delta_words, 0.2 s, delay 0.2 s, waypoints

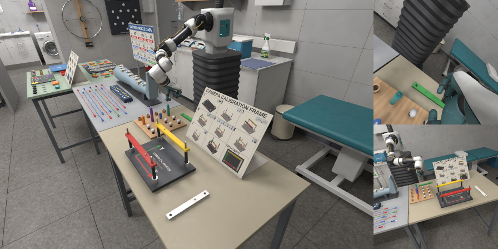R -98 514 1152, 0 100 1, 80 0 60, 21, tips 17 22 107, 17 72 108, 7 43 74, -10 40 66, -22 39 59. Base. Camera 1466, -2 52 86, 100 4 0

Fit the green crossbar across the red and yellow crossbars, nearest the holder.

R right 61 down 64 away 11 tipaway 0 open 1t500500501i500500500m500500500r500500500l500500499 B500500500
